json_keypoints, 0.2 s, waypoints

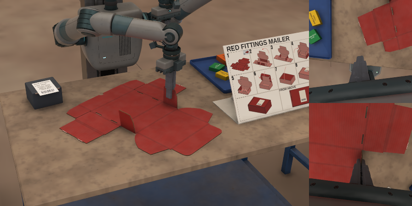R 688 42 52, -1 0 -100, -44 90 0, 2. L 415 138 159, 0 0 -100, 26 -97 0, 0. Base. Camera 2156 -630 917, -81 33 -49, 38 93 1
{"right": {"points": [689.5, 42.7, 171.7, 693.0, 32.6, 51.7, 683.4, 52.4, 51.7]}, "left": {"points": [415.3, 138.1, 279.2, 417.5, 128.2, 159.2, 412.4, 147.6, 159.2]}, "base": [0.0, 0.0, 0.000]}

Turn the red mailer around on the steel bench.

{"right": {"points": [681.5, 67.6, 171.7, 683.0, 57.9, 51.6, 677.3, 77.1, 51.7]}, "left": {"points": [415.4, 137.9, 279.2, 417.6, 128.1, 159.2, 412.4, 147.5, 159.2]}, "base": [0.0, -0.1, 0.000]}
